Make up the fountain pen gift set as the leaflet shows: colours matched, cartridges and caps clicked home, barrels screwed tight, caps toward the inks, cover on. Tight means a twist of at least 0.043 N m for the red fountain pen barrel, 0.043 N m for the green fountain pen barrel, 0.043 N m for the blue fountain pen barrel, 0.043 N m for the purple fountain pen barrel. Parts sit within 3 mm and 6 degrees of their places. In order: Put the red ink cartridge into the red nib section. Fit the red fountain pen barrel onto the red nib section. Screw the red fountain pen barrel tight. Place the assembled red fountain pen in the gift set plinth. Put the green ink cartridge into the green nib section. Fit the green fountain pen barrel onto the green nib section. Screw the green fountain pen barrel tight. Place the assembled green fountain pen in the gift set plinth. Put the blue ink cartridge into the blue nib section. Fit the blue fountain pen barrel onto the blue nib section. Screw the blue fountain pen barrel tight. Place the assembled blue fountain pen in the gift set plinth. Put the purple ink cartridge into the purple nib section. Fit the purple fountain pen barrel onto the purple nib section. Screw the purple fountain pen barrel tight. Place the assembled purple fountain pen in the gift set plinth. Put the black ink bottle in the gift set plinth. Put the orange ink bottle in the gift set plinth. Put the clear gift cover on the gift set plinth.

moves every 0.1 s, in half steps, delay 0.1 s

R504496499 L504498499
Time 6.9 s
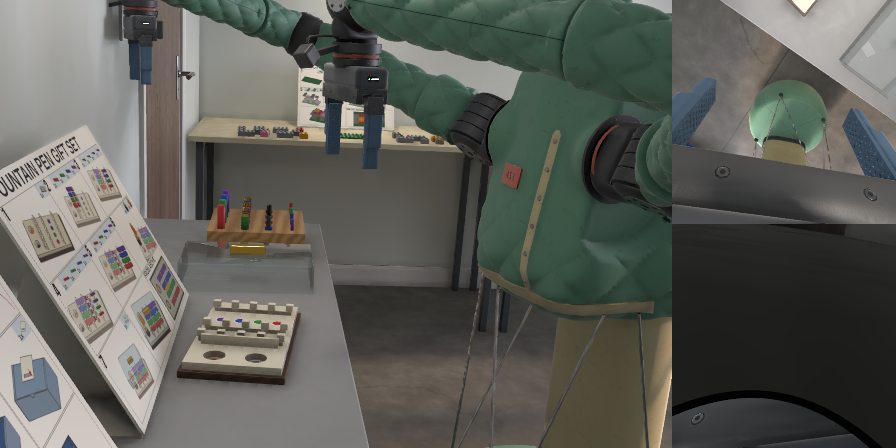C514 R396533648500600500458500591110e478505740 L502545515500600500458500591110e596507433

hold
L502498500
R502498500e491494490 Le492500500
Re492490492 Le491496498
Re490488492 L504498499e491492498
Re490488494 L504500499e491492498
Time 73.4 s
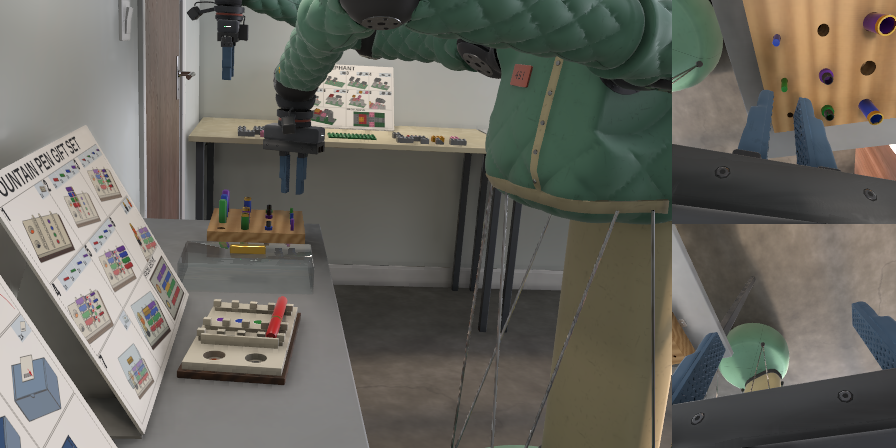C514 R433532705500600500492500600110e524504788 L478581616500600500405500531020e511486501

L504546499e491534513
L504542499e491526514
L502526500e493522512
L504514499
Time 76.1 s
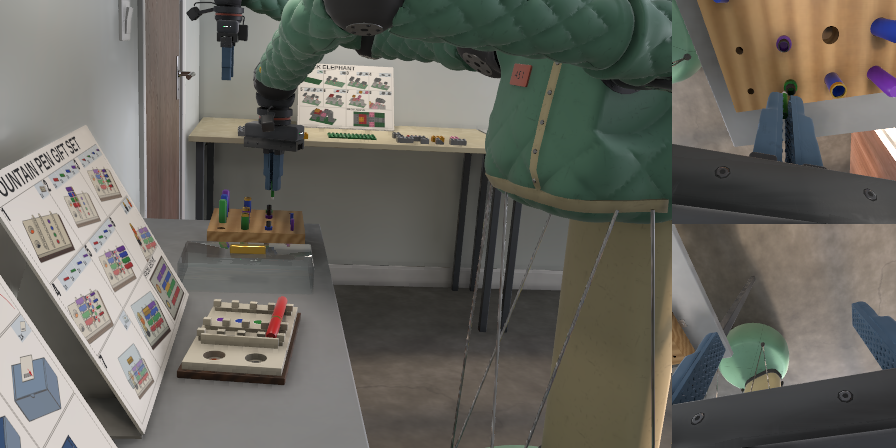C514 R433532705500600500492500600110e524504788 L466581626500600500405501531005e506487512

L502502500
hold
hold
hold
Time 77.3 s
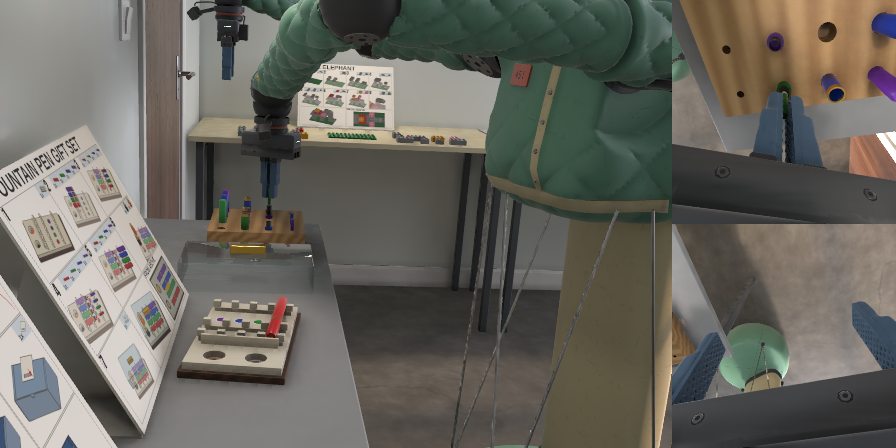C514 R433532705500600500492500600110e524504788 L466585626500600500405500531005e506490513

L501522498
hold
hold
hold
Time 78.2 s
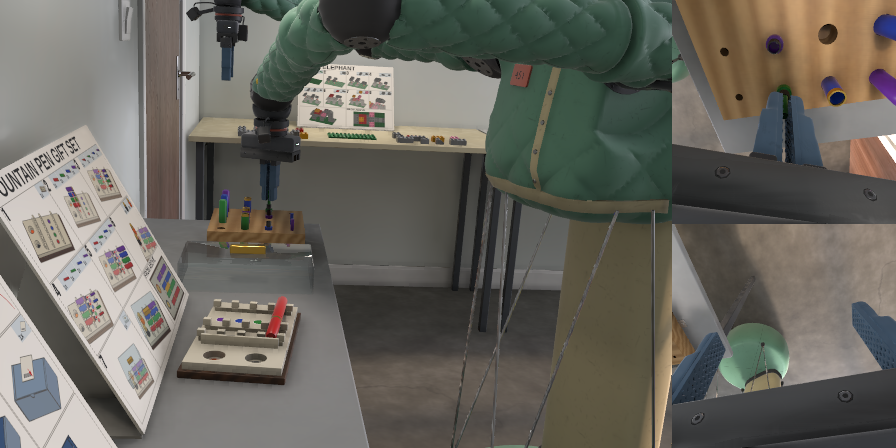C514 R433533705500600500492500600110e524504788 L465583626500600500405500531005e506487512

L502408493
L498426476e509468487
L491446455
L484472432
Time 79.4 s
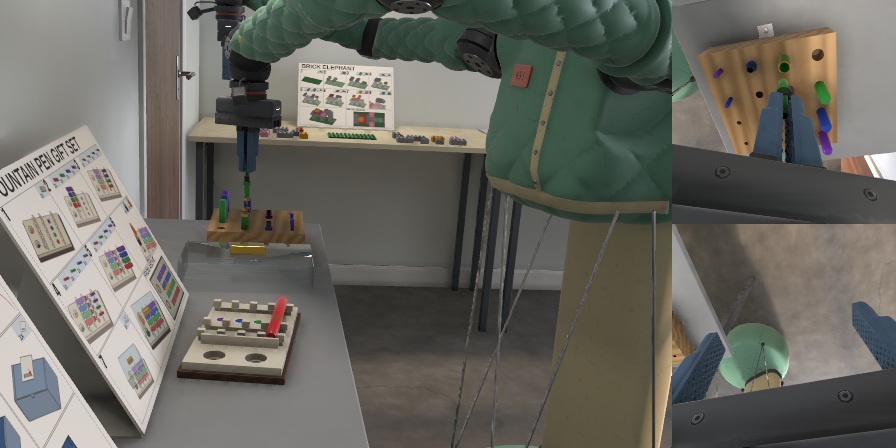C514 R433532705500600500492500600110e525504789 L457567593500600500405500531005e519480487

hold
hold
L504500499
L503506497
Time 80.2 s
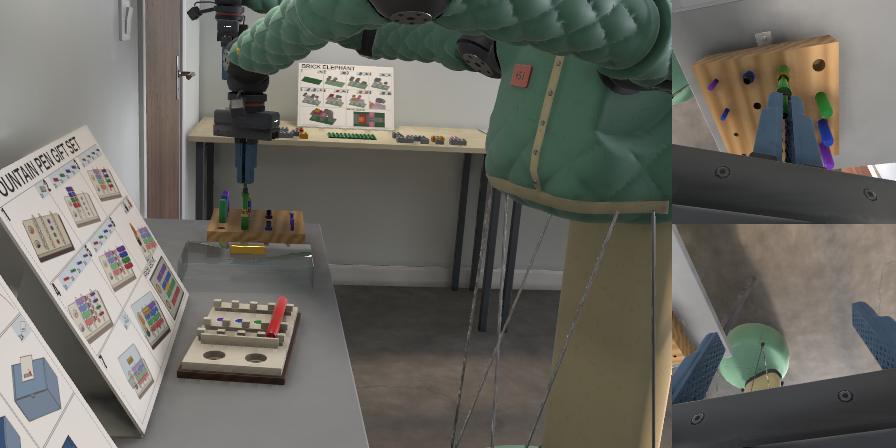C514 R433532705500600500492500600110e524504788 L457572592500600500405500531005e519482486

L504534499e489524513
L502526500
L502518500
L504516499
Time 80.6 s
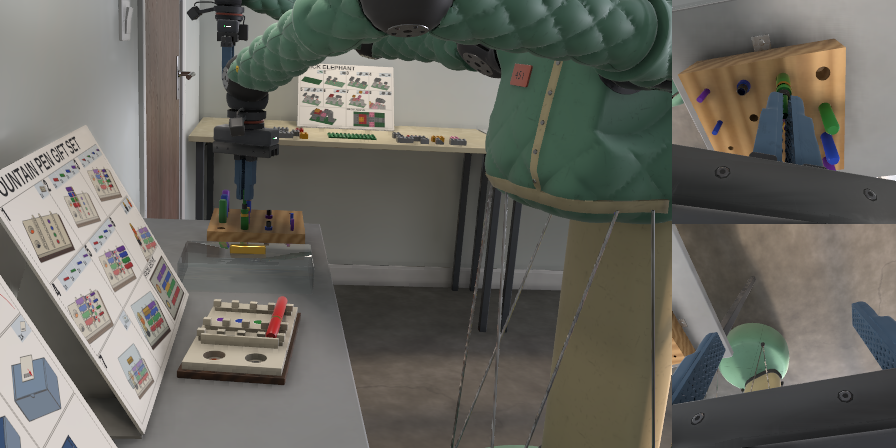C514 R433532705500600500492500600110e525504789 L457579592500600500405500531005e518486487

L504516499
hold
L503512497
L503508497
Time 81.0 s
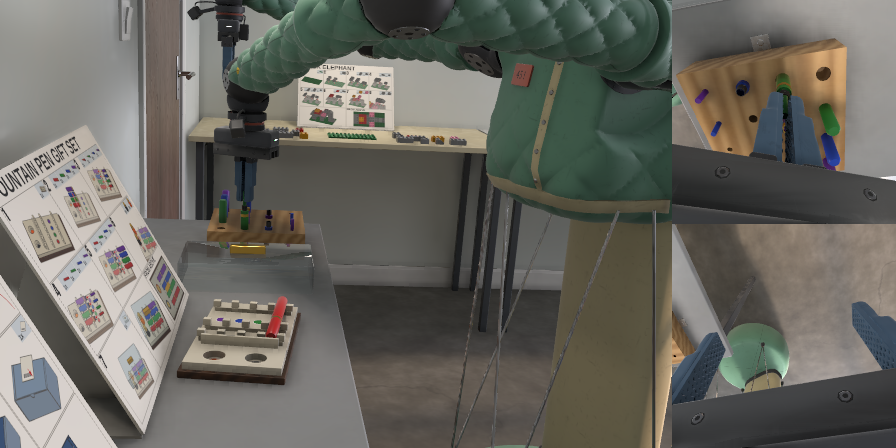C514 R433532705500600500492500600110e524504788 L457580592500600500405500531005e518487487

L504504499
L504498499
hold
hold
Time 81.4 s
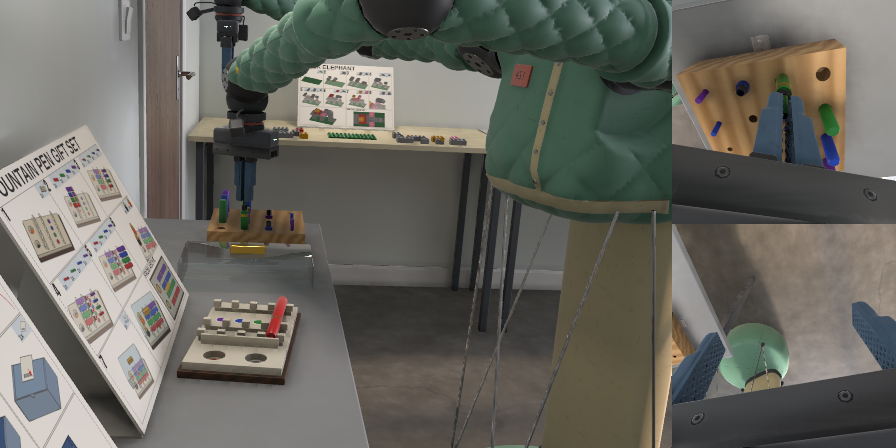C514 R433532705500600500492500600110e524504788 L457579592500600500405500531005e518487487

L504496499
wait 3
L502496500500500500523
hold
hold
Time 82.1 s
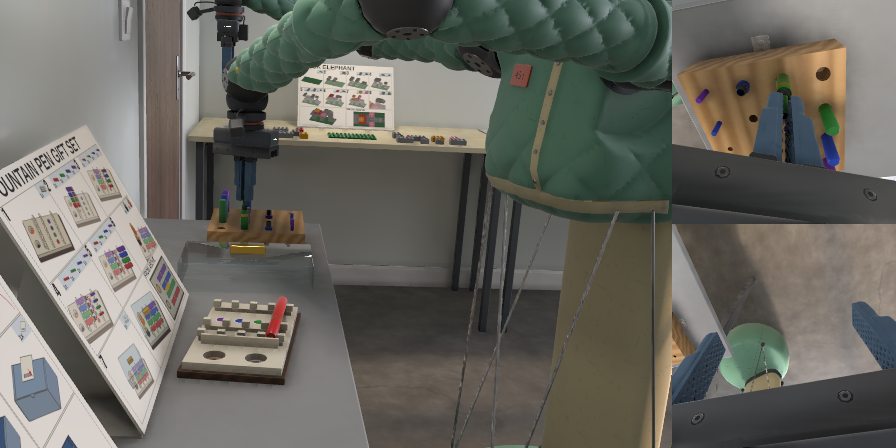C514 R433532705500600500492500600110e524504789 L457579592500600500405500531011e518487487

L504498499
hold
L504490499
L504480499
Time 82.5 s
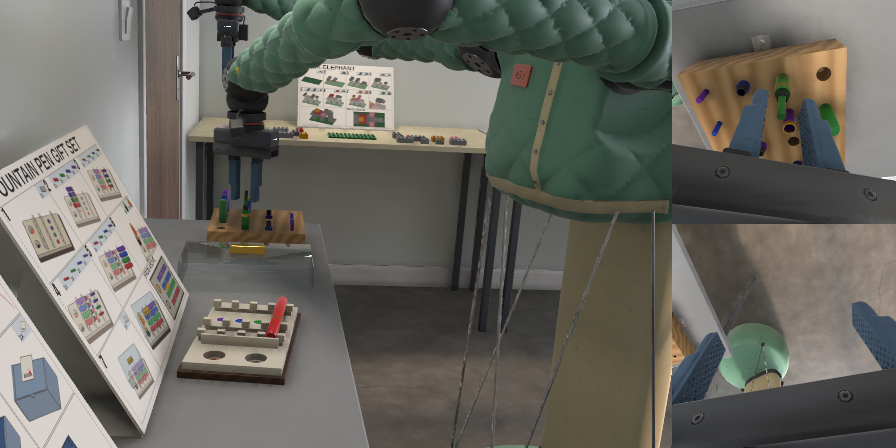C514 R433532705500600500492500600110e525504789 L457579592500600500405500531028e518487487

L497468503
L488460511
L473466525
L458480539e468504557
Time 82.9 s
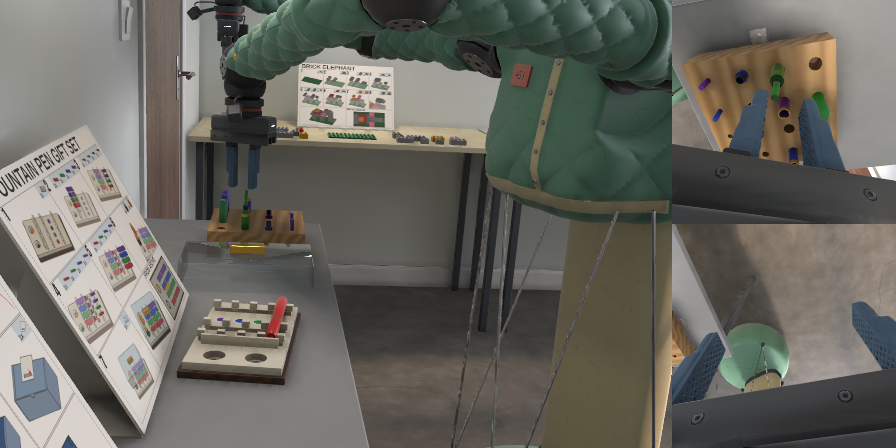C514 R433532705500600500492500600110e525504789 L454572595500600500405500531028e517484490

L454500542e465516562
L463518534e471524552
L480524519
L493520506
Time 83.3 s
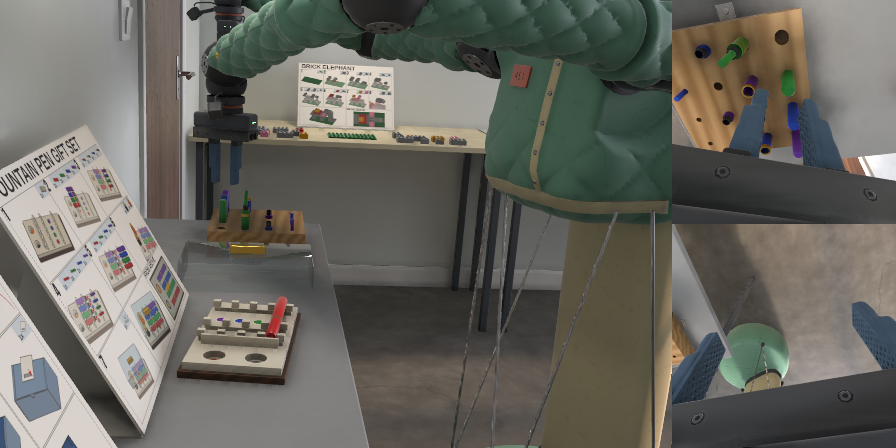C514 R433533705500600500492500600110e524504788 L446575602501600500405501531028e512486499

L501510498
hold
hold
hold
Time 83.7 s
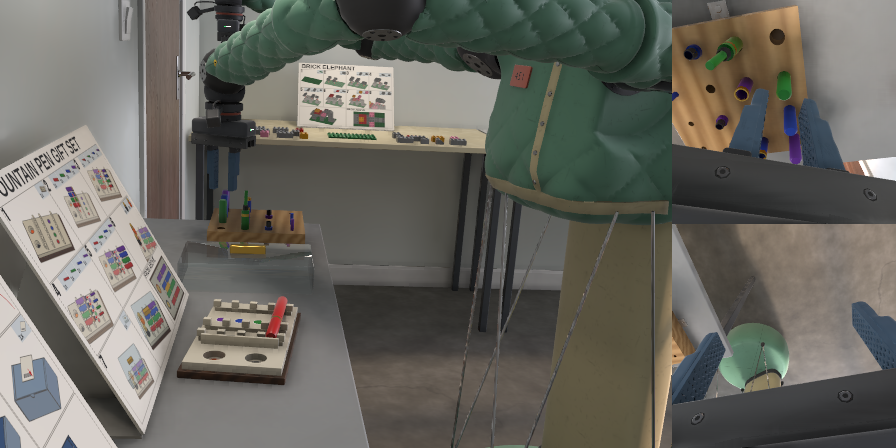C514 R433532705500600500492500600110e524504788 L445577602500600500405500531028e512488499

hold
L502504500
L502512500
L502528500
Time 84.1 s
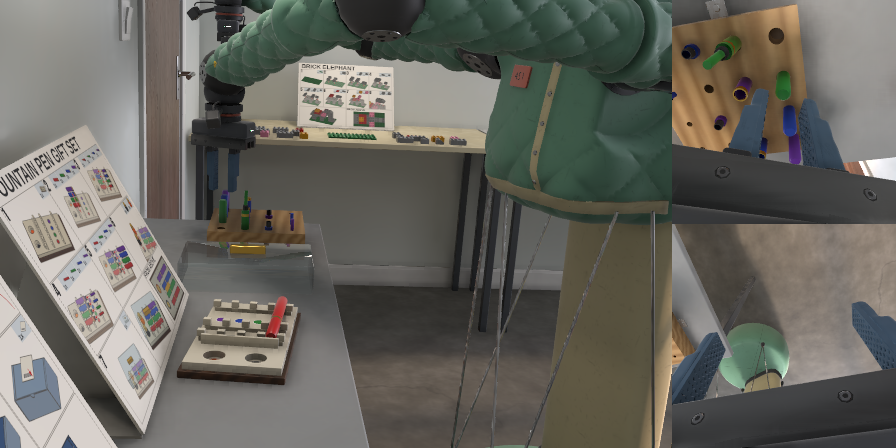C514 R433532705500600500492500600110e524504789 L445578602500600500405500531028e511489499

L504542499
L504548499
L502544501e490536517
Re493492496 L502526501e492522516
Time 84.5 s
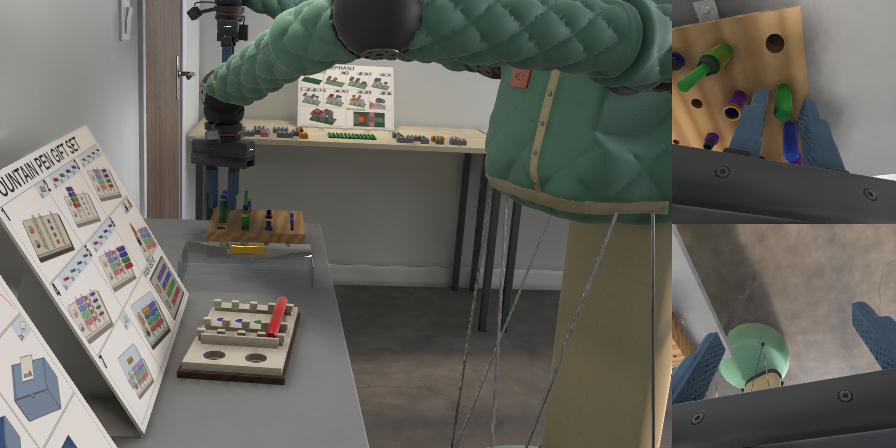C514 R433532705500600500492500600110e524504788 L445587602500600500405500531028e511494500

L504514499e493516514
hold
hold
hold
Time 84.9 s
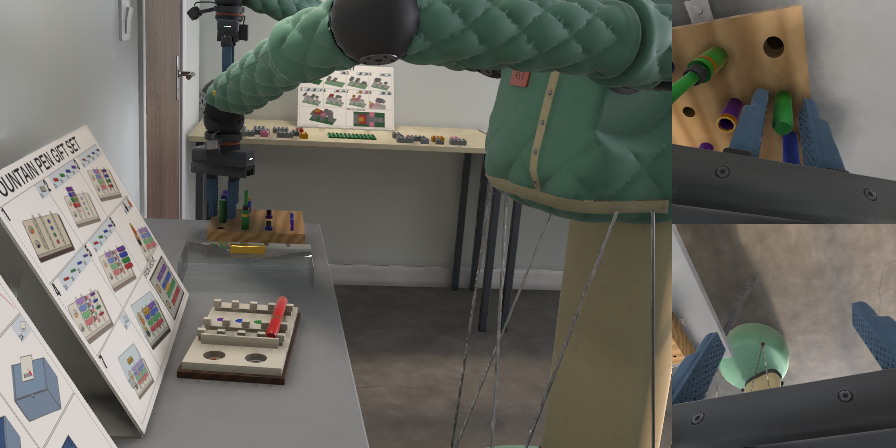C514 R433532705500600500492500600110e524504789 L445591602500600500405500531028e510495500

hold
L502498500500500500472
hold
hold
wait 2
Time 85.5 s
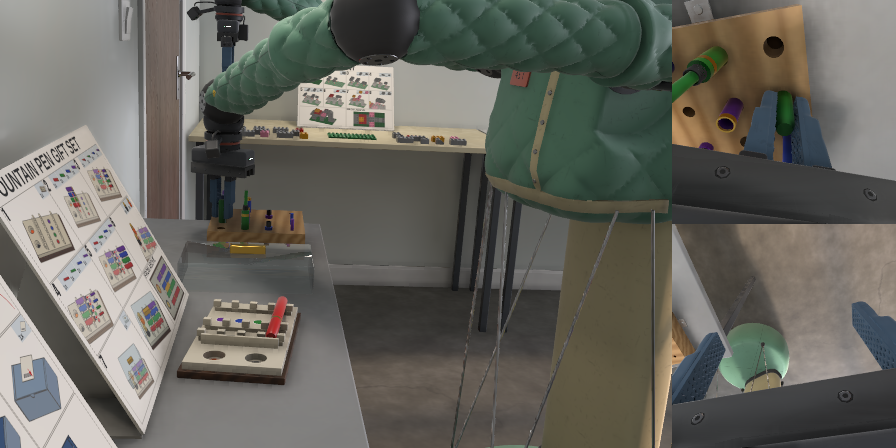C514 R433532705500600500492500600110e524504789 L445591602500600500405500531014e510496501

hold
L504490499
L504480499
L502458500
L502432500e499470506
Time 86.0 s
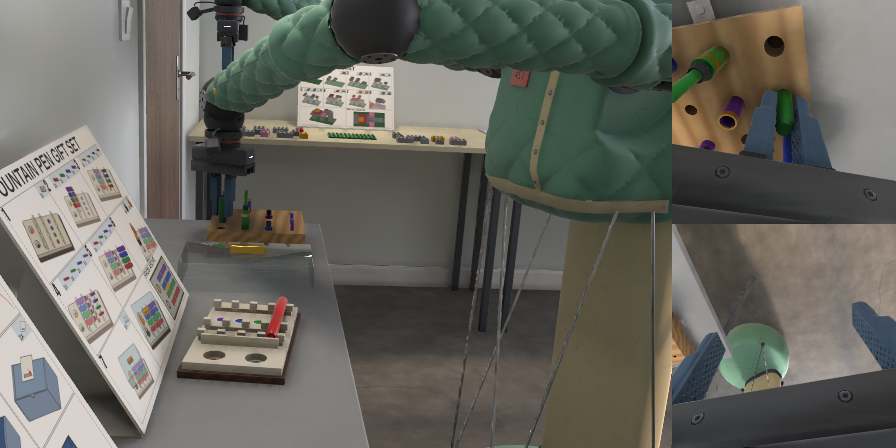C514 R433532705500600500492500600110e524504789 L445588602500600500405500531014e511493500

L504408499e503456503
L506394499500498500500e504456501
L514402489500484500500e510454491
L529424475500464500500
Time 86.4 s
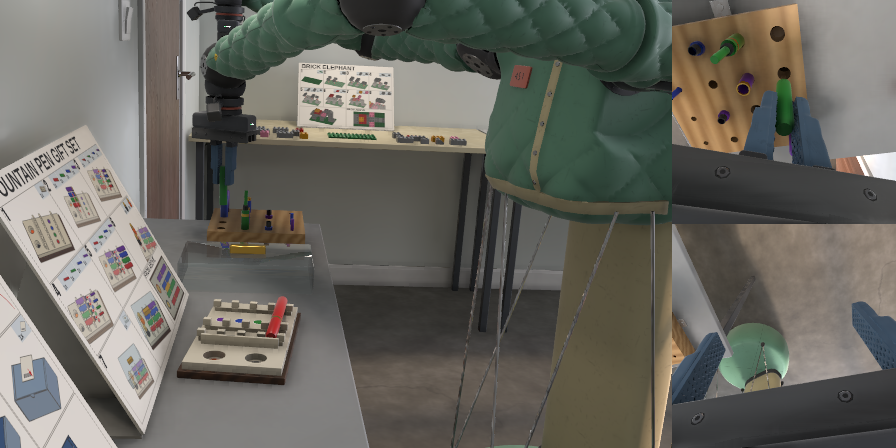C514 R433532705500600500492500600110e524504788 L446568602500600500404500529014e513481497

L543458463500448500500
L551484457500440500500
L546500462501446498500e519492469
L529508477501468498500
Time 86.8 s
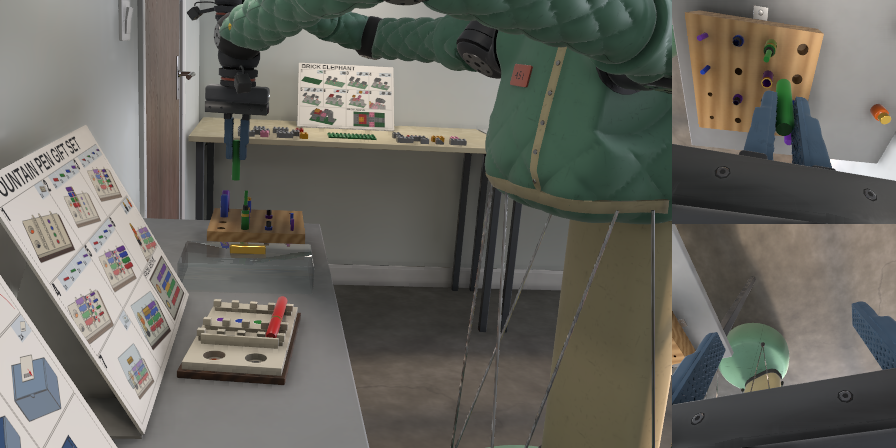C514 R433532705500600500492500600110e524504788 L454561595499600500400499495014e518476490

L514506490500486500500
L505502497498494500500
hold
hold
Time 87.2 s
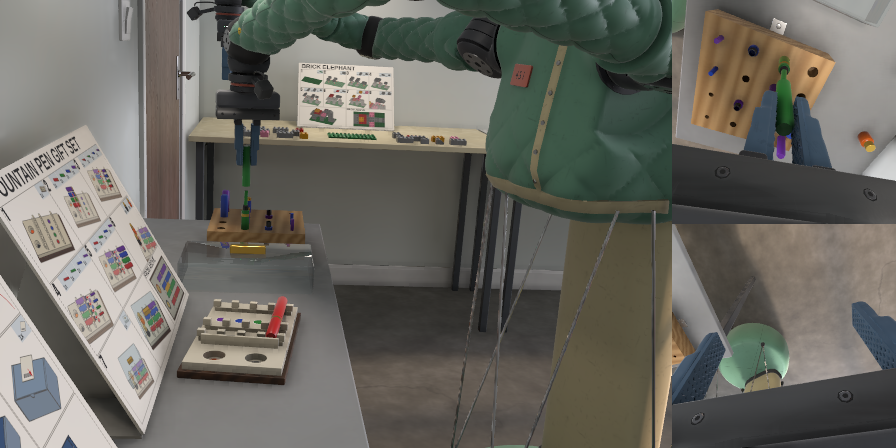C514 R433532705500600500492500600110e525504789 L457563592500600500402500480014e520475487

hold
L503502497
L503510497
L502524500
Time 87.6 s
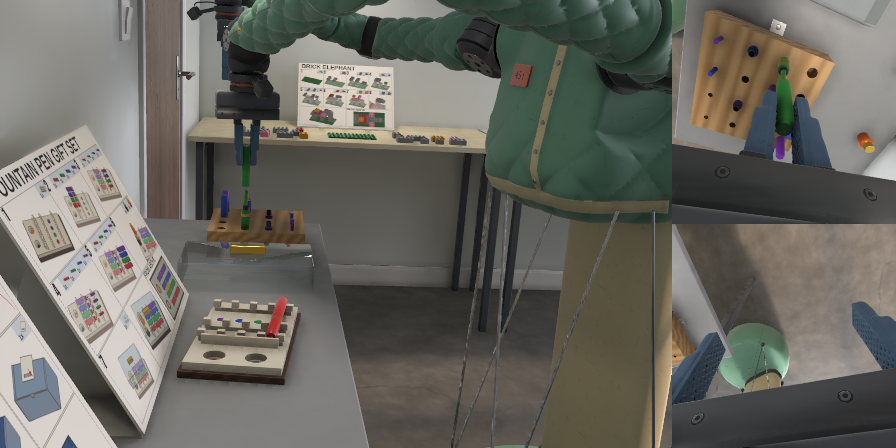C514 R433532705500600500492500600110e524504788 L457563592500600500402500479014e520476487

L502536500
L502538500
L504532499502502501500
L504522499502516501500
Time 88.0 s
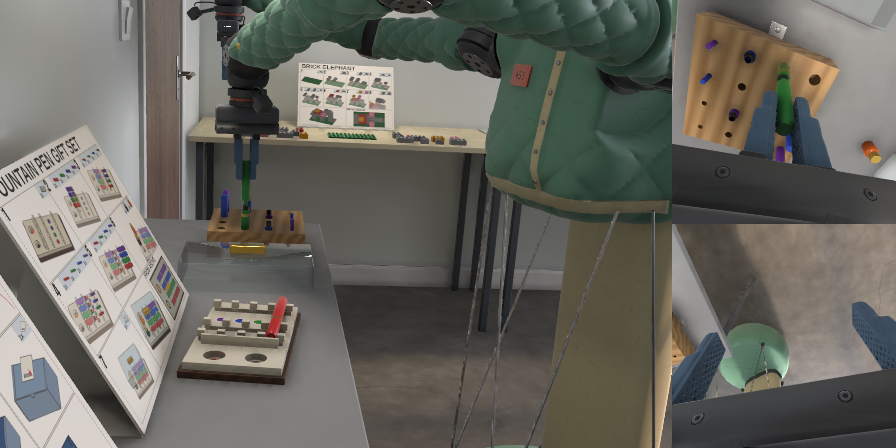C514 R433532705500600500492500600110e524504788 L457571592500600500402500480014e519481487

L503514497500536500500e492520508
L504510499500566500500e490520511
L502508500500594500500e492522508
L501508498500608500500e492526508
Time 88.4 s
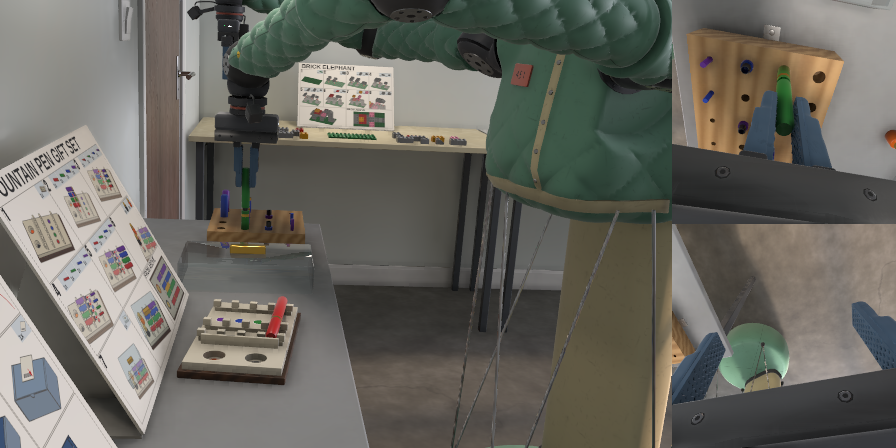C514 R433532705500600500492500600110e524504789 L457573592500600500401500516014e519482487

L503508497500614500500e493526506
L503508497500612500500e493526506
L504508499500612500500e492524508
L504508499498612500500e492524508
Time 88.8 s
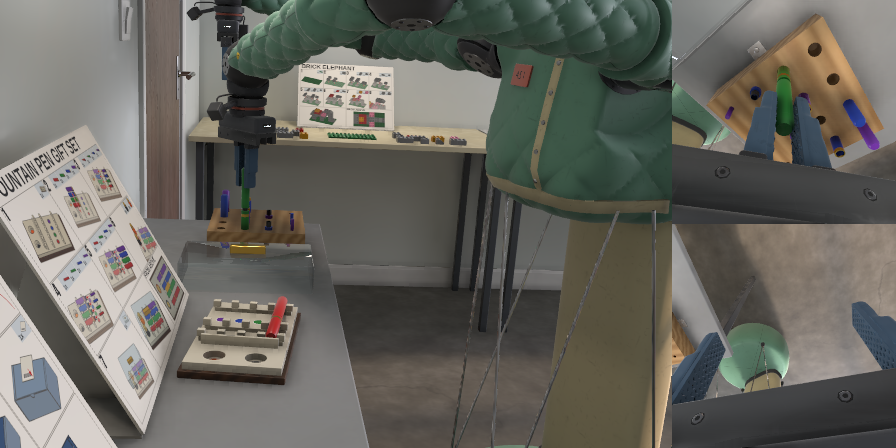C514 R433532705500600500492500600110e524504788 L457573592500600501437500578014e519485486

L504508499498612500500e492524508
L503508497500610500500e494518508
L503508497500610500500e494518508
L504508499500610500500e494520508
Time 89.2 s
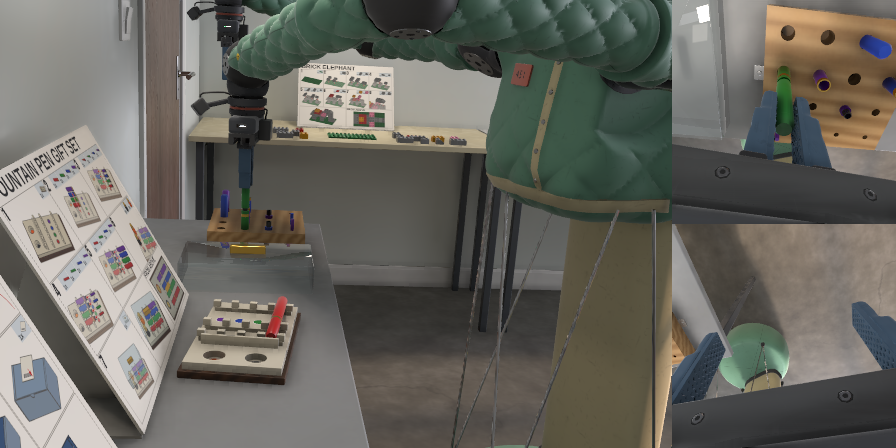C514 R433532705500600500492500600110e524504788 L457573592500600500526500597014e519487485

L504508499498610500500e492518510
L504508499498610500500e492518510
L502508500500610500500e493522506
L501508498500612500500e493522506
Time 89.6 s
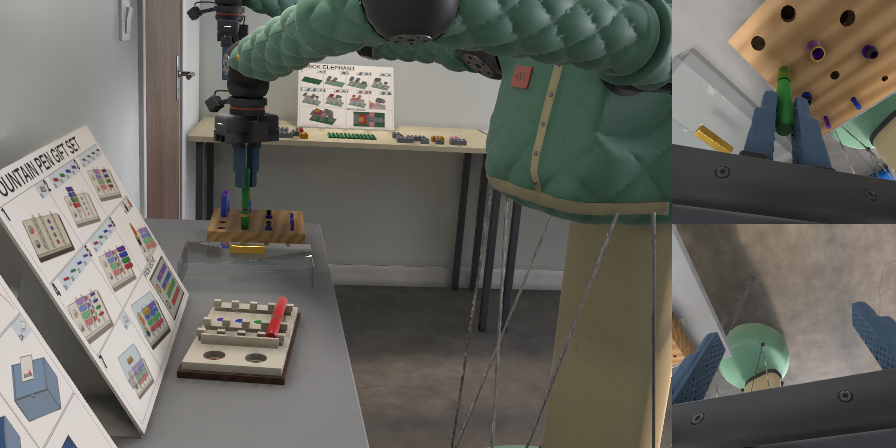C514 R433532705500600500492500600110e524504788 L457573592500600500588500547014e519489485

L503508497500612502500e494518508
L504508499500614502500e494514510
L504508499499614502500e494518508
L502508500498612500500e492516510
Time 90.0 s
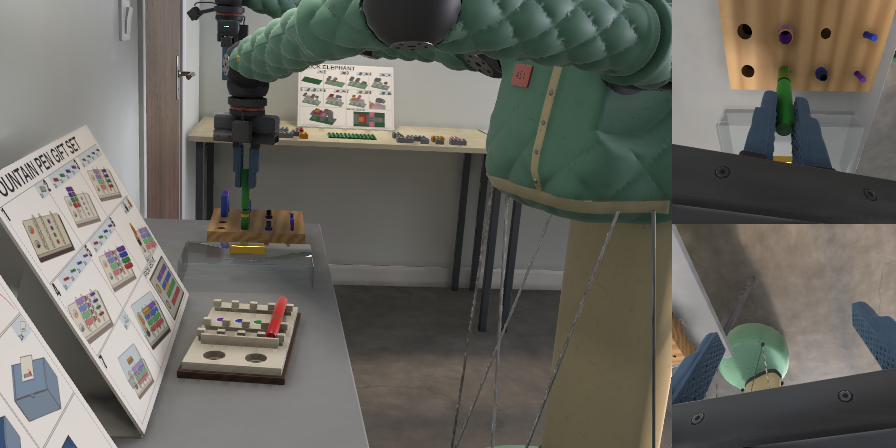C514 R433532705500600500492500600110e524505788 L457573592500600500597500476014e519490485

L502508500500610500500e494516508
L504508499500612500500e494520508
L504508499500614502500e495518505
L504508499500612502500e494518508
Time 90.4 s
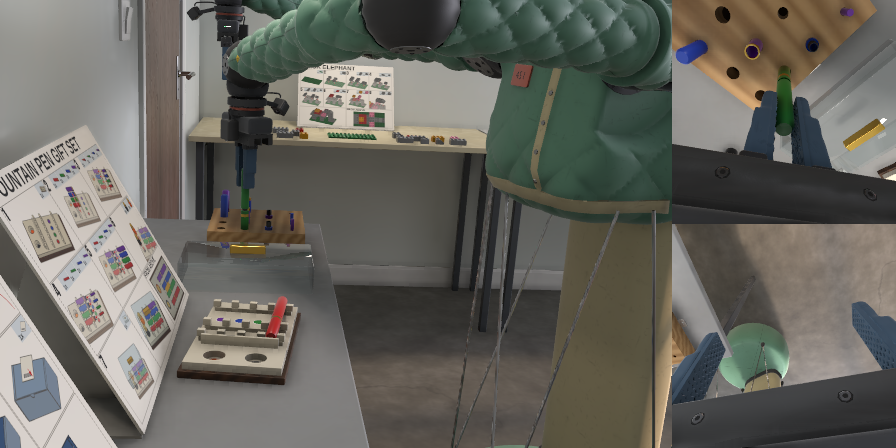C514 R433532705500600500492500600110e524504788 L457573592500600500539500408014e519492484

L504508499500614500500e495516505
L504508499500612500500e494512510
L504508499500608500500e494514510
L504506499500606500500e494520508
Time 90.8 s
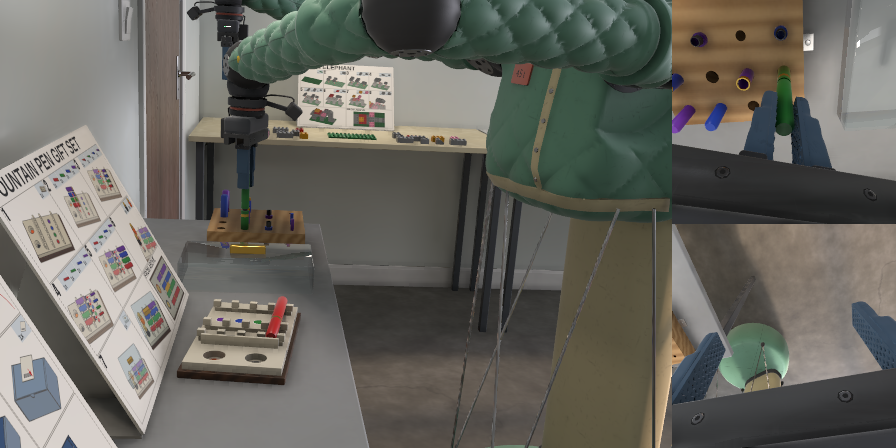C514 R433533705500600500492500600110e524505788 L457573592500600500458500409014e519492484

L502502500500576500500
L504498499500536500500
L504496499500514500500
hold
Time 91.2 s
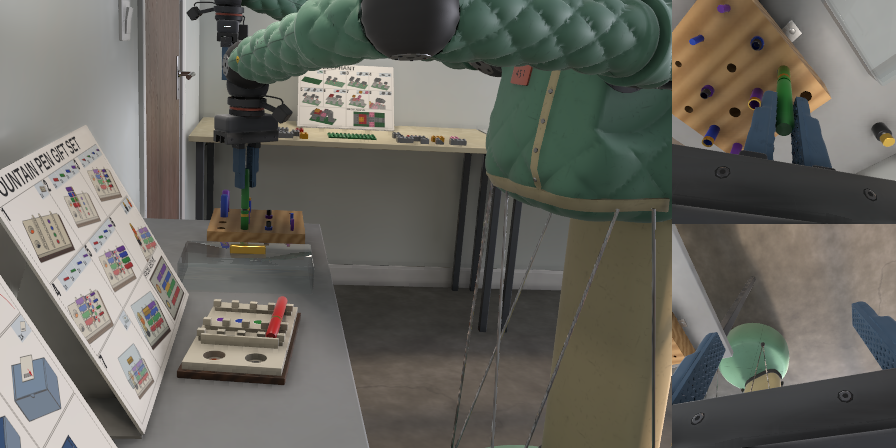C514 R433532705500600500492500600110e525504789 L457573592500600500422500437014e519493484

hold
L504496499500498500510
L504494499500490500507
L502494500500466502500e494502510
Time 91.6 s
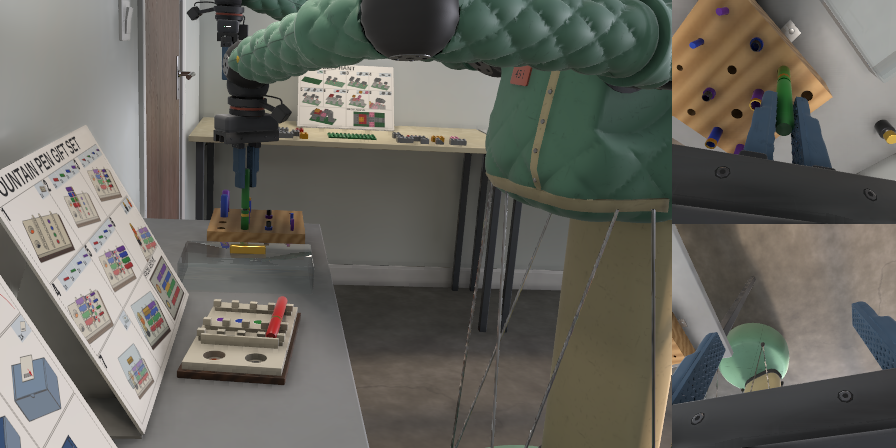C514 R433532705500600500492500600110e525504789 L457573592500600500422500437024e519493484

L502496500500438502500
L503498497500414500500e494502510
L503498497500398500500
L502496500500390500500e493500512
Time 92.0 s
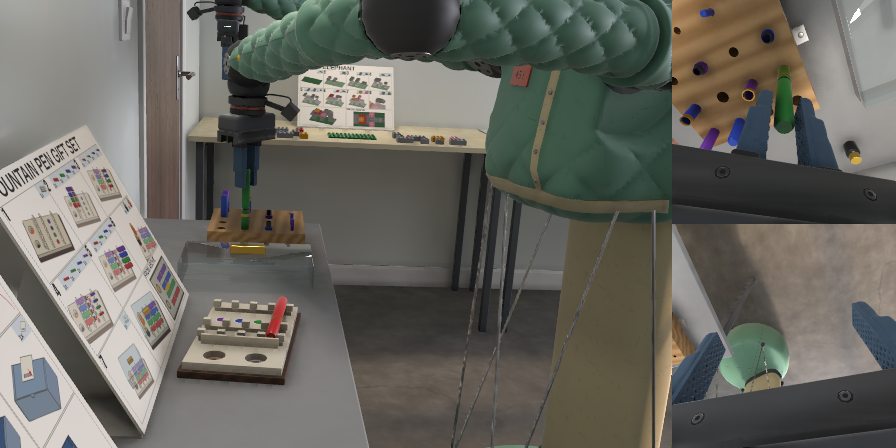C514 R433532705500600500492500600110e525504789 L457573592500600500454500411021e519492484

L502496500500390500500
L502496500500386500500e493498512
L504498499500388500500
L502496500500390500500e493500512
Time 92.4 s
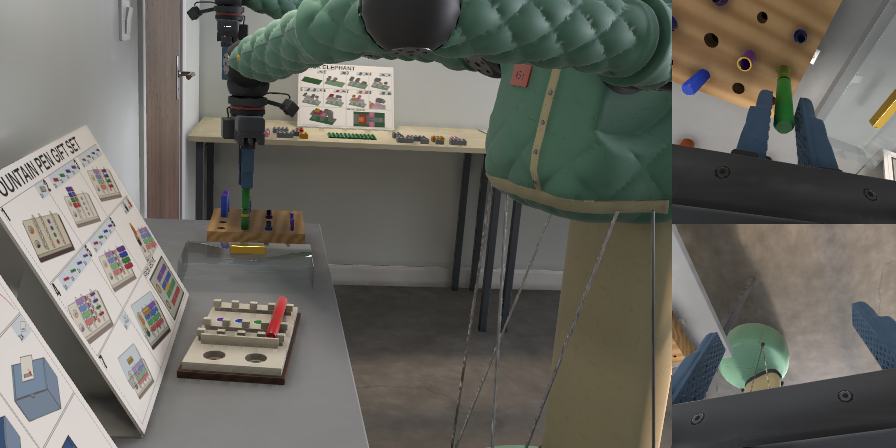C514 R433532705500600500492500600110e525504789 L457573592500600500545500411021e519491484

L502498500500392500500
L502498500500390500500e493500512
L504500499500388500500
L504498499498390500500e493500512
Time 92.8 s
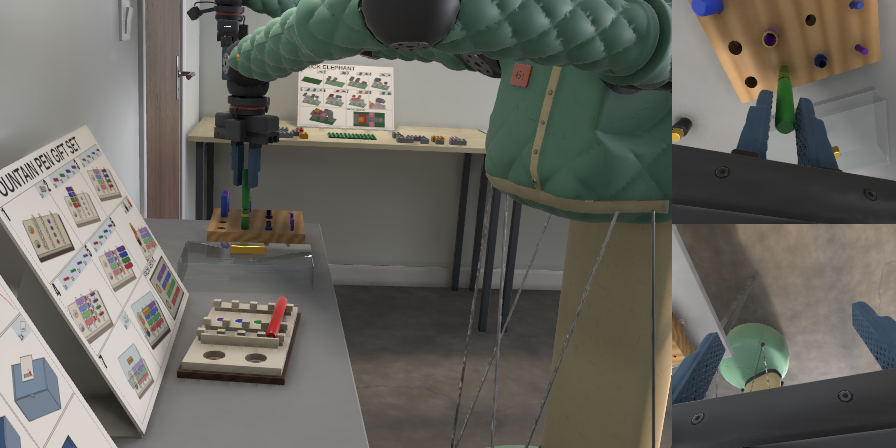C514 R433532705500600500492500600110e525504789 L457573592500600500596500474021e519489485

L504498499500392500500e493498512
L502496500500388500500
L502496500500390500500e493500512
L502498500500388500500
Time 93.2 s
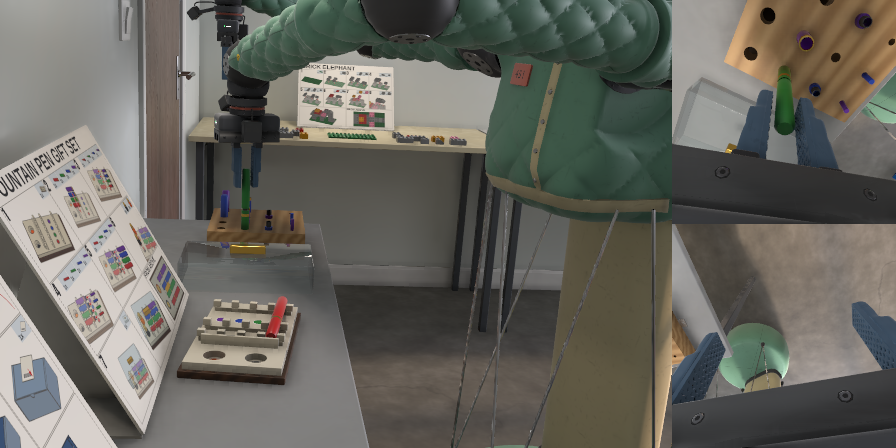C514 R433532705500600500492500600110e525504789 L457573592500600500585500553021e519488485

L502496500500388500500e495494512
L504498499500388500500
L504498499500388500500e493498512
L503498497500388500500
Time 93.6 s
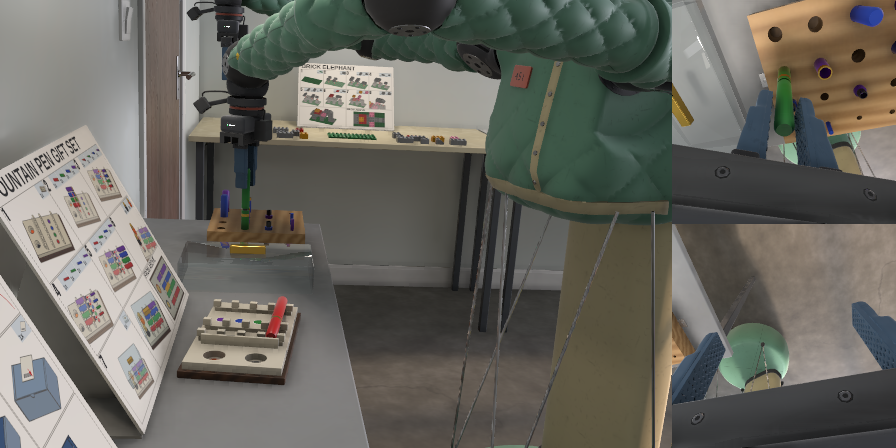C514 R433532705500600500492500600110e524505788 L457573592500600500528500596021e519486486

L501496498500388500500e493492514
L504498499500390500500
L502496500500388500500
L502498500500388500500e493496512
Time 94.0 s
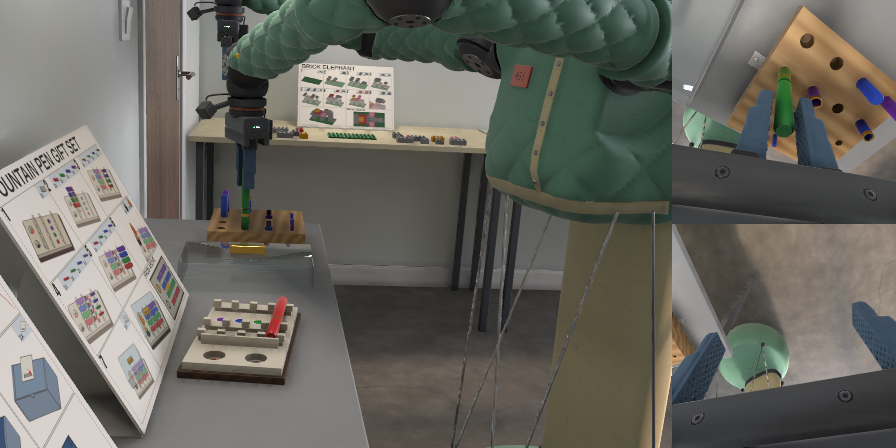C514 R433532705500600500492500600110e524505788 L457573592501600500439500579021e519483487

L502498500500388500500
L504496499498390500500e493492514
L504498499500400500500
L502496500500420502500e495494512
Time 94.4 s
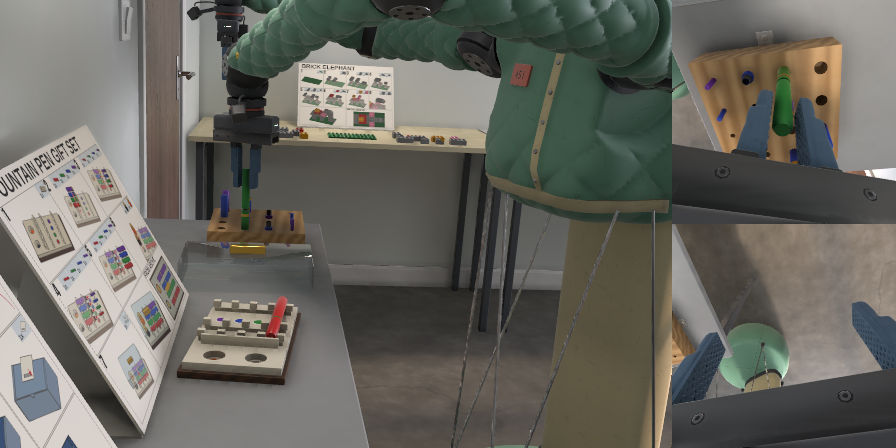C514 R433532705500600500492500600110e525504789 L457573592501600500402501518021e519480488

L501498498500452502500
L504496499500482500500
L504498499
hold
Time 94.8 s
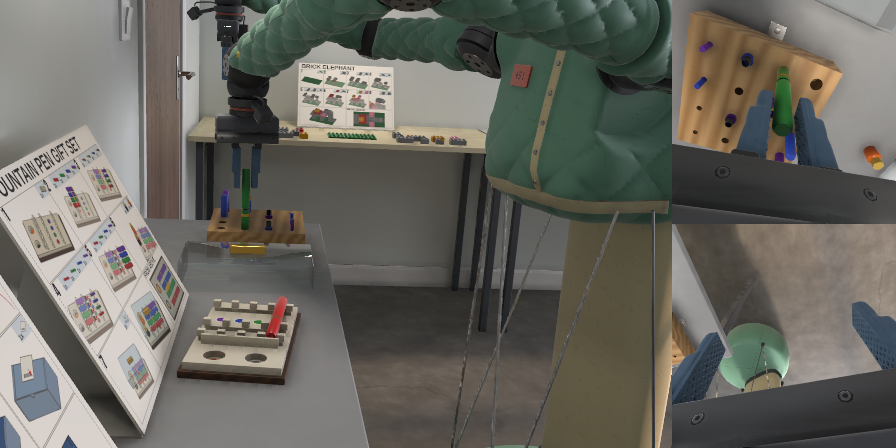C514 R433532705500600500492500600110e524504789 L457573592500600500402500479021e519478488

L502498500500500500479
hold
hold
hold
